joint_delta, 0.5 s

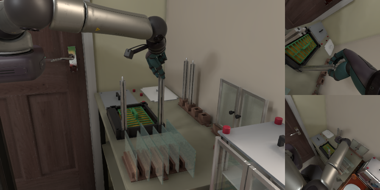R joints 71 82 79 90 -39 51 -102, 576 -93 248, 44 8 -90, -4 100 7, 15, tips 14 30 124, 24 61 125, 6 60 125, -10 43 56, -22 42 51. Torso joints 838. Base. Camera 245 -941 506, 27 90 -35, 96 -29 -1

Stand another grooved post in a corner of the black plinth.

R377515456294594721578486t502507499i500498500m500495499r500499501l501499501 B500500500
